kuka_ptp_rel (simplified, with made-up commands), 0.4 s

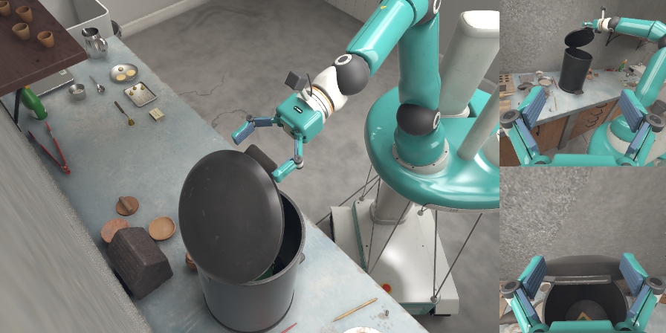R joints 36 -10 97 -78 16 -115, 412 -646 564, 62 -74 -26, -77 -64 0, 96. L joints 9 -7 115 67 85 84, 357 101 547, 10 -99 -7, -96 -12 24, 96. Torso joints 593. Camera 837 -645 1094, -61 -1 -79, 0 100 -1

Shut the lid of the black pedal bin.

R: PTP_REL {A1 -4.65, A2 -8.17, A3 4.82, A4 12.84, A5 7.16, A6 -13.02}
L: PTP_REL {A1 -0.10, A2 0.06, A3 -0.03, A4 0.01, A5 -0.11, A6 0.03}
